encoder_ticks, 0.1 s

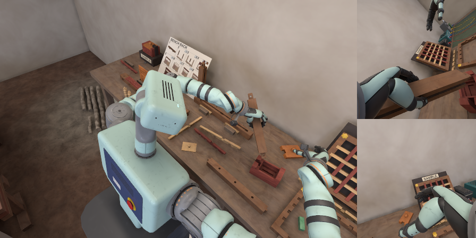R joints 20 98 -2 119 77 -44 118, 537 -330 341, 47 67 -57, 82 -58 0, 70, tips 12 -2 105, 20 81 105, 5 81 105. L joints 96 33 -70 92 65 -60 68, 573 -110 271, 27 -21 -94, -70 63 -34, 28, tips 13 -19 104, 21 -60 105, 6 -60 105. Torso joints 216. Base. Camera -130 -373 1001, 45 52 -72, 75 -66 0
2275,3160,2028,3407,2929,1551,3387,70,12,-2,105,20,81,105,5,81,105,3137,2419,1255,3094,2788,1368,2816,28,13,-19,104,21,-60,105,6,-60,105,216,0,0,2048

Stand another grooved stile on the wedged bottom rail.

2273,3160,2030,3407,2928,1552,3387,70,13,-2,104,20,81,105,5,81,105,3151,2448,1234,3067,2807,1433,2616,13,15,-39,99,19,-49,103,5,-50,102,216,0,0,2048
